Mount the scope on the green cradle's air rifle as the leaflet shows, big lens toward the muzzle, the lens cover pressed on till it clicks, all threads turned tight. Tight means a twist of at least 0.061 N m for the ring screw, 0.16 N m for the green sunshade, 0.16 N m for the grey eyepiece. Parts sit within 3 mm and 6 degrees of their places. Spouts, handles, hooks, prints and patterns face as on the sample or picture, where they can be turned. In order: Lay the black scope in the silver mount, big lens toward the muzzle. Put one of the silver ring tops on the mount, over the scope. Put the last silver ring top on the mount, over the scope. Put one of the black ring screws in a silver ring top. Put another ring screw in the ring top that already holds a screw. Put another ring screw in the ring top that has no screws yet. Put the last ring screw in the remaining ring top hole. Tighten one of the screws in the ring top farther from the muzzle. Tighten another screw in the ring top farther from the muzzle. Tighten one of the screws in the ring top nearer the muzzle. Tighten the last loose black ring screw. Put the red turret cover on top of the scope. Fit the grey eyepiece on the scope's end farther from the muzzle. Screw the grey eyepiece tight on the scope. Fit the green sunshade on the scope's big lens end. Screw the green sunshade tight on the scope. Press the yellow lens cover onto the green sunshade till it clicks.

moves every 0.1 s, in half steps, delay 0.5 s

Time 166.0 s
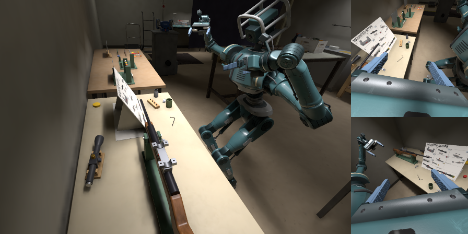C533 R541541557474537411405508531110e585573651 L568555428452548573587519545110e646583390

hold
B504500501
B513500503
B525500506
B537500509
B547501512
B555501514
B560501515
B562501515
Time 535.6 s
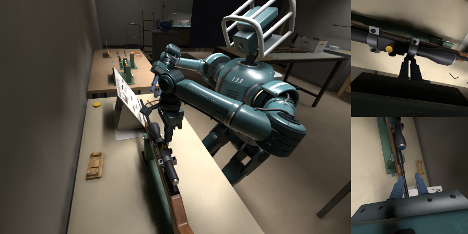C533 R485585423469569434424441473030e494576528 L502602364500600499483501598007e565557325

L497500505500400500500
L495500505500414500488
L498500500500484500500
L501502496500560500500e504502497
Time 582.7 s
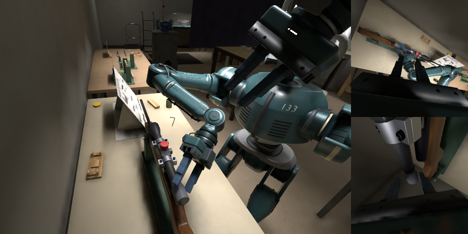C533 R514600318456553427559578521050e489559414 L530533316450586509454465582030e616529291

R489492508492526475500
R489494508492526475500
R489496506492528475500
R491498506494528475500
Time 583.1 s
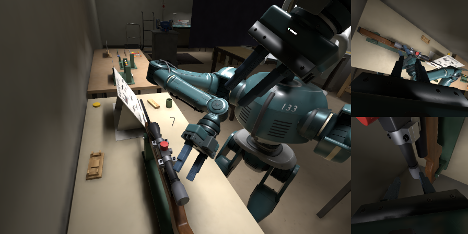C533 R514595323453555431570571509050e489558415 L530533316450586509454465582030e616529291

R493500507496526474500
R493500507496526474500
R493502505496526474500
R493502505496526474500
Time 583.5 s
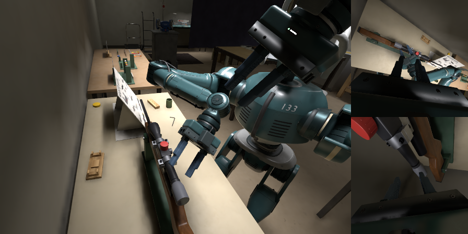C533 R511593324450560438582556489050e489559415 L530533316450586509454465582030e616529291

R495502505496528476500
R495502505498528476500
R494502503498526474500
R494502503498526474500
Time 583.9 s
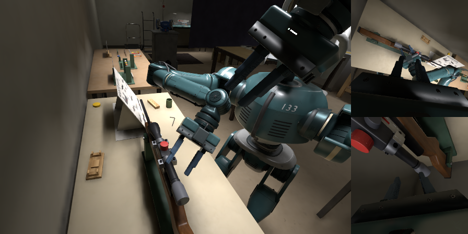C533 R509593326451568446587538469050e489560413 L530533316450586509454465582030e616529291

R497502505500526474500
R499502504500526474500
R498502502500526474500
R498502502500528476500
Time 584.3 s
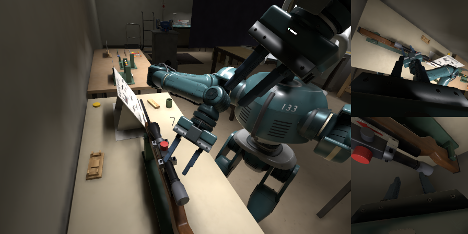C533 R508593327454576455584521450050e489562412 L531533316450586509454465582030e616529291

R498502502502528475500
R500500500502526473500
R500500500502526475500
R498498502502528475500
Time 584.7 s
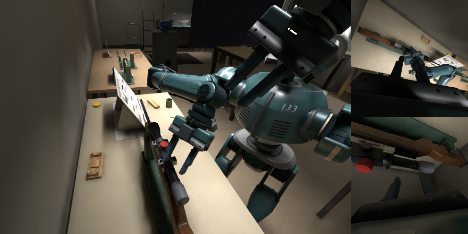C533 R507594327462585463575504434050e489563410 L530533316450586509454465582030e616529291

R500498500502528475500
R500498500502528475500
R502498500502528475500
R502498500502528475500
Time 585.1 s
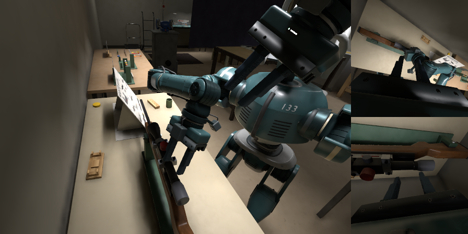C533 R507594328473592471559492419050e490564408 L530533316450586509454465582030e616529291

R502496498504528477500
R500496498504528477500
R502496498502528477500
R502496498502528477500
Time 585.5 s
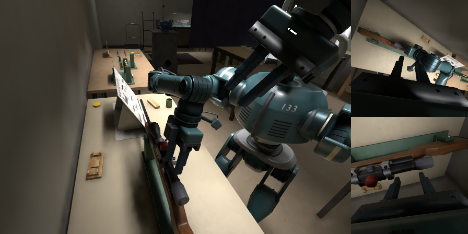C533 R507594328485596477537484408050e490565407 L530533316450586509454465582030e616529291

R501496496504528477500
R501496496504530477500
R501496496504530477500
R501496496504530477500
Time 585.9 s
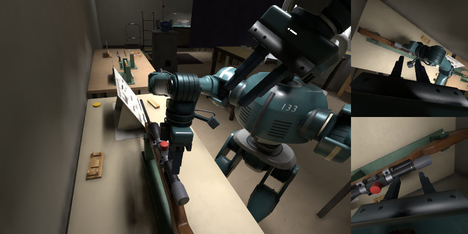C533 R507593328498598482513483402050e491566405 L531533316450586509454465582030e616529291

R501496496505530479500
R501496494505530479500
R501496494505530479500
R501498494505530479500
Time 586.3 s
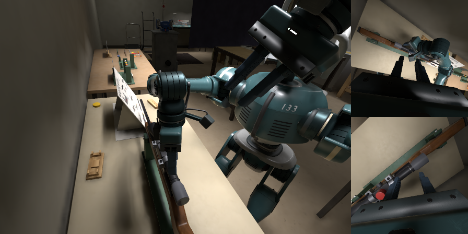C533 R508592327512598484488485402050e491567404 L530533316450586509454465582030e616529291

R501498494505530481500
R501498492505530481500
R501500492503532481500
R501502492503532481500
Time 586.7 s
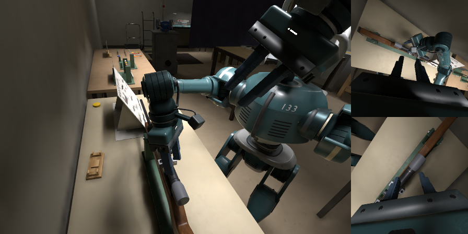C533 R508591325524596483463493407050e491568404 L530533316450586509454465582030e616529291

R499502492505532481500
R499504492505532481500
R500506490503532483500e494504515
R501508492505532483500e495506517
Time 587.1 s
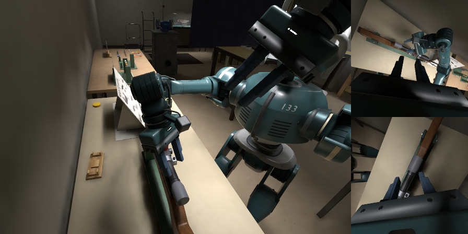C533 R508591324534592480442504419050e491570404 L530533316450586509454465582030e616529291

R499510492505532483500
R496512490505532483500
R496510490504530487500
R499510492502526489500
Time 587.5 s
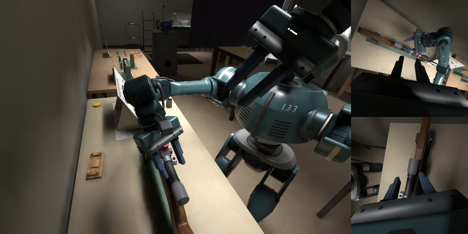C533 R508591322541587473425516436050e490572407 L530533316450586509454465582030e616529291

R499510494501518492500
R499506496501510496500
R500502498502504498500
hold
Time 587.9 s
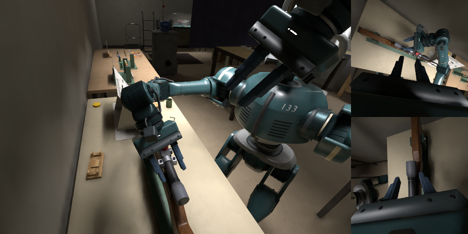C533 R508594320545583466414529457050e489575409 L530533316450586509454465582030e616529291

hold
hold
hold
R502504500500500500496
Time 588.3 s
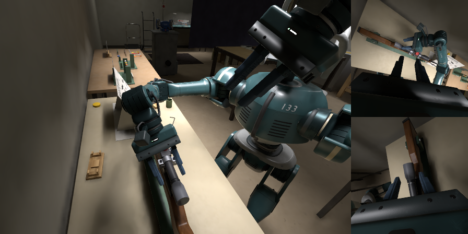C533 R508595319544581462411533468050e488576410 L530533316450586509454465582030e616529291

R506508497
R509516492
R512522488
R514528486
R516530485
R516528487
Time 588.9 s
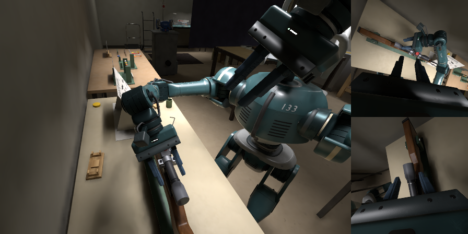C533 R508596319545581462411534468046e488577410 L530533316450586509454465582030e616529291

R514524490500500502500
R511518492
R507510495
R502504498
